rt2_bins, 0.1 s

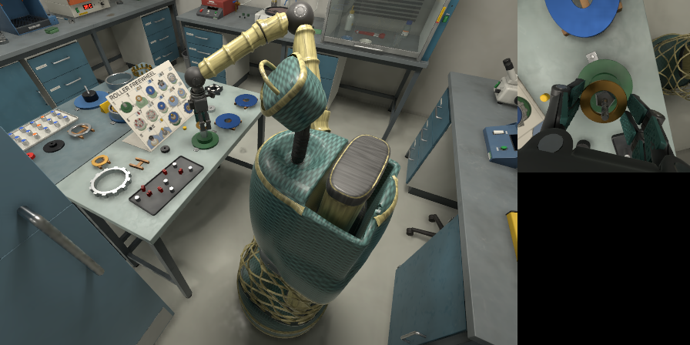R 619 -126 110, 0 0 -100, -87 48 0, 69. Base. Camera -163 536 837, 38 -56 -74, -82 -57 2

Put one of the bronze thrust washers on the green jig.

0 128 128 127 128 128 128 121 128 128 128
